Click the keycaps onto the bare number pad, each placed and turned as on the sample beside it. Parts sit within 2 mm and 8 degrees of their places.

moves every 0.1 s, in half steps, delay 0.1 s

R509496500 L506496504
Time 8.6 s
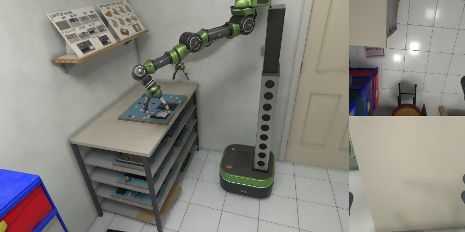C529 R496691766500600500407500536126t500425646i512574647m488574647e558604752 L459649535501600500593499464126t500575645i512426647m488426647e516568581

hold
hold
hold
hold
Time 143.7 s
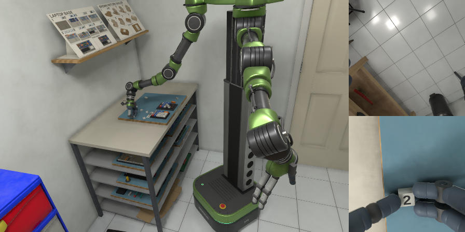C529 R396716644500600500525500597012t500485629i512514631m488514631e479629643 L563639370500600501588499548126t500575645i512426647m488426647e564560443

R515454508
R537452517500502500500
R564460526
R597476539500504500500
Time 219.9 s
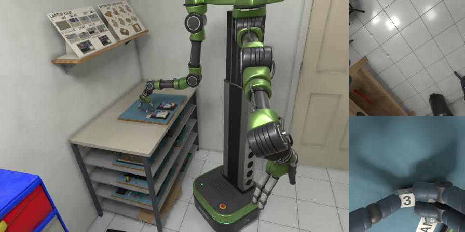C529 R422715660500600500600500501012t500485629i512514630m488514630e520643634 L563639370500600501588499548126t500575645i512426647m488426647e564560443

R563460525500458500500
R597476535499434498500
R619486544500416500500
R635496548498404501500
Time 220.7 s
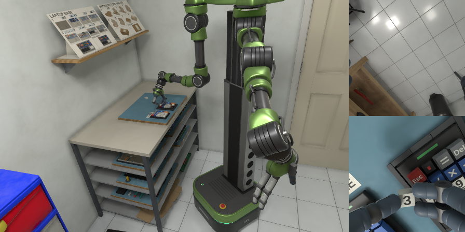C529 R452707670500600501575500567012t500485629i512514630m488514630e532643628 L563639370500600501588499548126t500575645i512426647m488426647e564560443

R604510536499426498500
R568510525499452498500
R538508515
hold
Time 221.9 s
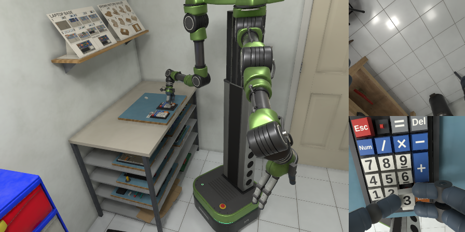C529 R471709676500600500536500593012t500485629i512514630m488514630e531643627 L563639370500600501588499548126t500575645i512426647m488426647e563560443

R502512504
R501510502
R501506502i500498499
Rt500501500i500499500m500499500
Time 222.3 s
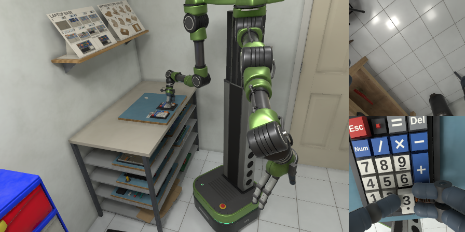C529 R471711676500600500537500593012t500485629i512514630m488514630e531643627 L563639370500600501588499548126t500575645i512426647m488426647e563560443

Rt500499500i500501500m500501500
Rt500498500i500502500m500503500
Rt500496500i500504500m500504500
Rt500495500i500505500m500505500
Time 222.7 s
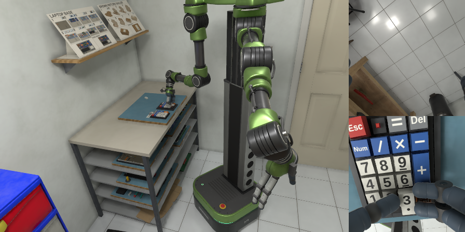C529 R471711676500600500537500593014t500484629i512515630m488515630e531643627 L563639370500600501588499548126t500575645i512426647m488426647e563560443

Rt500495500i500505500m500504500
Rm500503500
hold
hold
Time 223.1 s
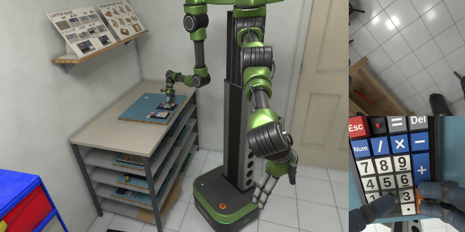C529 R471711676500600500537500593025t500478629i512520630m488520630e531643627 L563639370500600501588499548126t500575645i512426647m488426647e563560443

hold
R500494504505500497500
R502486508512500497500
R507486519519500493500
R510490531522500491500
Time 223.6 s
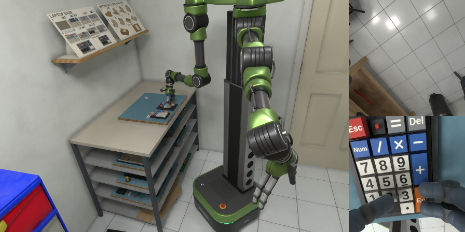C529 R471710677501600504537496593026t500478629i512521630m488521630e532643627 L563639370500600501588499548126t500575645i512426647m488426647e563560443

R510500529
R507508519511500495500
R503518510
R503524505
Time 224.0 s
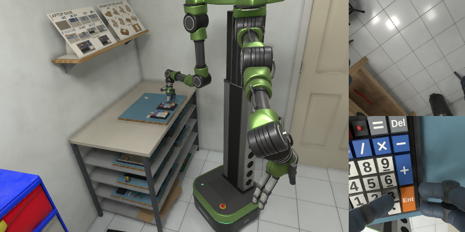C529 R473710680505599512537487592026t500478629i512521630m488521630e533643626 L563639370500600501588499548126t500575645i512426647m488426647e563560443

R502530504
R502536504
R503534505500500500500t500498503
R504526507t500496505
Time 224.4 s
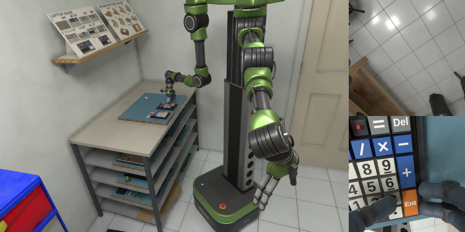C529 R473712680505599513537486592022t500482625i512521630m488521630e532643626 L563639369500600501588499548126t500575645i512426647m488426647e563560443

R503506510t500494507
R502488508t500493508
R498478505t500493508
R490478498500498500500t500493507
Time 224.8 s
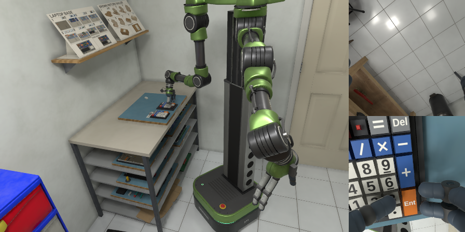C529 R473711680505599512537487592024t500479628i512521630m488521630e532643626 L563639370500600501588499548126t500575645i512426647m488426647e563559443

R469482482498492501500
R447488464496484502500t500499500
R417492445494476501500t500503497
R396498433490472503500t500504496
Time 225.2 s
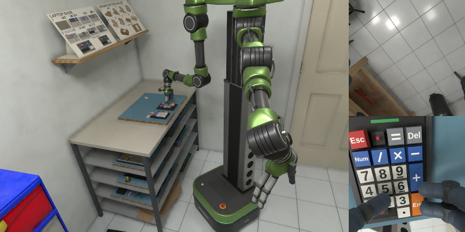C529 R467708677504599512532488594029t500474633i512521630m488521630e532643627 L563639370500600501588499548126t500575645i512426647m488426647e563560443

R381500425488468503500
R375500421487466504500
R371500418486466503500
R375502418487466502500
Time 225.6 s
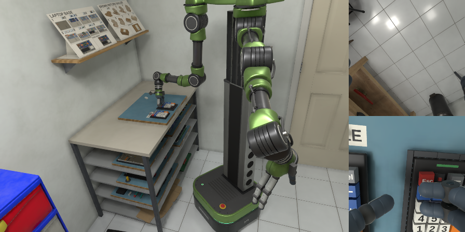C529 R449708665501600507515493599026t500478630i512521630m488521630e525643633 L563639370500600501588499548126t500575645i512426647m488426647e563560443

R391510428487470502500
R411520441489476501500
R444518463492484502500
hold
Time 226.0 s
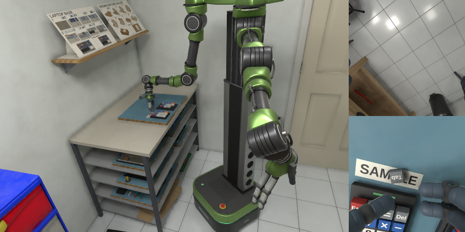C529 R432710654501600501500499600026t500478629i512521630m488521630e511642639 L563639370500600501588499548126t500575645i512426647m488426647e563560443

R489504496
hold
hold
R501500502
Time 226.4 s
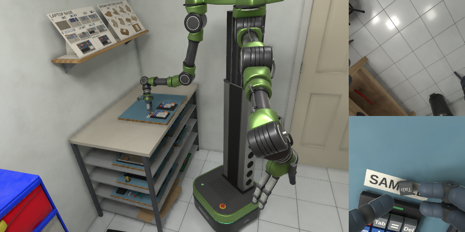C529 R429711652500600500497500600026t500478629i512521630m488521630e508641639 L563639370500600501588499548126t500575645i512426647m488426647e564560443

R501502502
R501512502
R503524501
R503530501
R503530501t500504500i500496500m500496500
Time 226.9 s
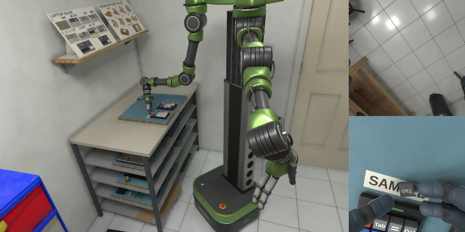C529 R429713652500600500497500600026t500478629i512521630m488521630e508641640 L563639370500600501588499548126t500575645i512426647m488426647e564560443

R501522502t500505500i500495500m500495500
R502516504t500505500
Rt500505500i500495500m500495500
Rt500505500i500495500m500495500
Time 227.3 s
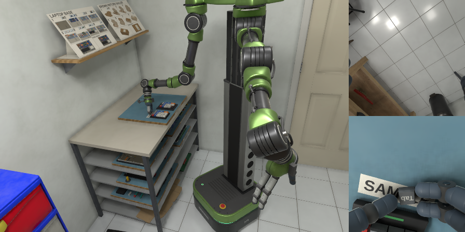C529 R429717652500600500497500600017t500482629i512517630m488517630e507641640 L563639370500600501588499548126t500575645i512426647m488426647e564560443

R501500502t500502499i500499500m500499500
R501496502t500502498i500498499m500499499
R501492502
R501484502t500504499i500497499m500497499
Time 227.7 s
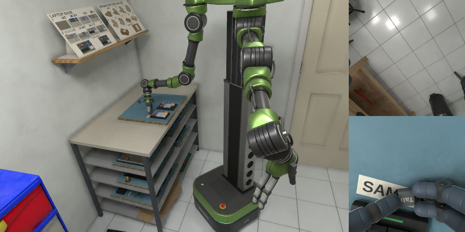C529 R429717652500600500497500600012t500485629i512514631m488514630e507641640 L563639370500600501588499548126t500575645i512426647m488426647e564560443

R502466504502496508500t500503499
R505448506505490515500
R512446512508470525500
R520452519512450530500
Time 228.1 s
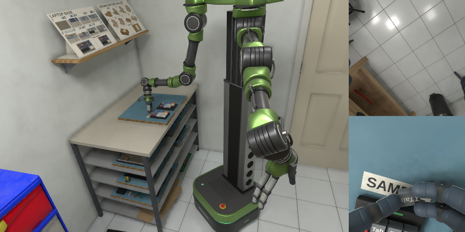C529 R429713652497600501495499600012t500486629i512514631m488514631e509641639 L563639370500600501588499548126t500575645i512426647m488426647e564560443

R529468528519424531500
R533480535530404530500
R535488539539390525500
R537492540546386522500
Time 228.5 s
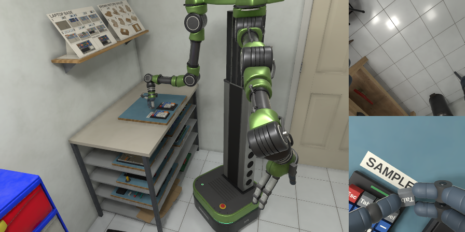C529 R433706656479598506463486592011t500486629i512514631m488514631e517643636 L563639370500600501588499548126t500575645i512426647m488426647e564560443

R537494540549386514500
R537496540550386502500
R535498541548386488500
R534502541542386473500
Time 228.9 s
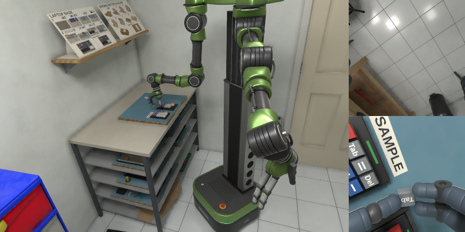C529 R438705662463592513421462547011t500486629i512514631m488514631e525643633 L563639370500600501588499548126t500575645i512426647m488426647e563560443

R532504542535386463500
R530506543529386455500
R530508543521384452500
R533508544515382453500
